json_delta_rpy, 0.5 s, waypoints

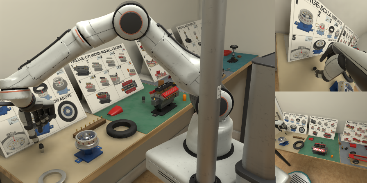R 545 430 90, 5 -5 -100, 82 -57 7, 25, tips 21 34 177, 22 99 178, 9 62 106, -14 57 94, -30 56 85. Base. Camera -469 675 641, 75 -54 -38, -60 -80 -5

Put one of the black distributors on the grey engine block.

{"arm": {"position": {"x": 0.9, "y": 2.9, "z": -12.0}, "rotation": {"roll": 0.8, "pitch": -0.2, "yaw": 0.3}, "thumb": {"thumb_x": 0.1, "thumb_y": -0.2, "thumb_z": 0.0}, "index": {"index_x": -0.1, "index_y": 0.5, "index_z": 0.1}, "middle": {"middle_x": -0.8, "middle_y": 0.2, "middle_z": -0.3}, "ring": {"ring_x": 0.4, "ring_y": -0.8, "ring_z": 0.1}, "little": {"little_x": 0.3, "little_y": -0.6, "little_z": 0.0}}, "base": {"forward": -0.1, "left": 0.1, "turn_left": 0.0}}
